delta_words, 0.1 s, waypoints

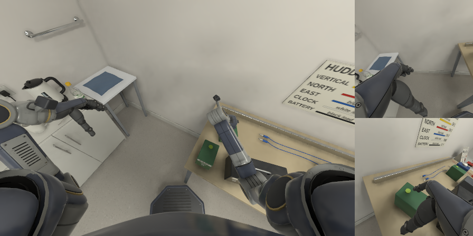R 277 593 392, -2 94 34, 100 -1 7, 96, tips 15 -12 123, 23 101 126, 6 106 125, -10 40 66, -21 39 59. L -307 377 262, 34 94 1, 1 0 -100, 96, tips 15 12 123, 21 -106 124, 4 -106 125, -13 -107 122, -28 -104 102. Base. Camera 766, 0 81 58, 100 0 0

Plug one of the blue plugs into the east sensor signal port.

R right 27 down 5 away 2 tipnear 8 cw 6t500500500i500503499m500500500r500500500l500500500 L right 1 up 1 near 1 B500499500
